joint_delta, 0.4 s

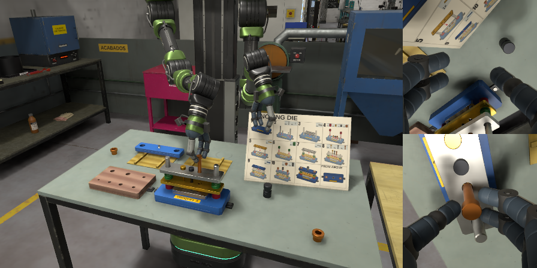R joints -37 48 51 -27 -77 -130, 654 153 1064, -9 1 -100, -97 22 9, 18, tips 0 -18 145, 12 17 147, -12 17 146. L joints 13 5 132 -18 -99 -161, 461 340 1123, 0 0 -100, 77 64 0, 41, tips 0 29 145, 12 -28 146, -12 -29 147. Torso joints 754. Base. Camera 1504 453 1540, -87 -29 -40, -31 95 -2

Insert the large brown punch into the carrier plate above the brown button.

R504509499512488492503t500498501i500501500m500501500 Lt500500500i500500500m500500500 B500500500
